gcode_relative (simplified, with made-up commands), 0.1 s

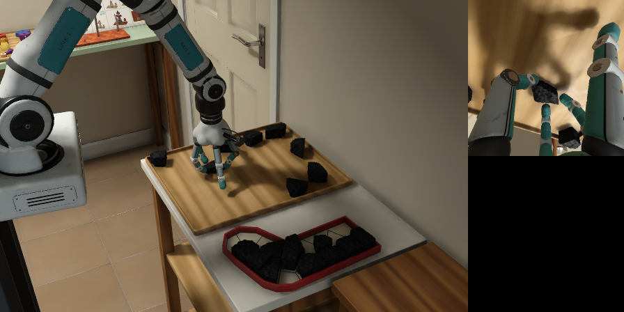R 511 166 34, 3 8 -100, -93 36 0, 52, tips 0 -34 147, 108 -35 133, 20 27 147, -20 28 147, -111 -36 131. Base. Camera 217 -1089 849, 23 82 -52, 96 -29 -3

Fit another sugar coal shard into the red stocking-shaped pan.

G91 G1 X0.1 Y0.0 Z-0.7 A0.0 B0.0 C0.0 S43.2
M100 (thumb) 0.0 1.7 0.0
M100 (middle) -0.9 -1.2 0.0
M100 (ring) 0.9 -1.2 0.0
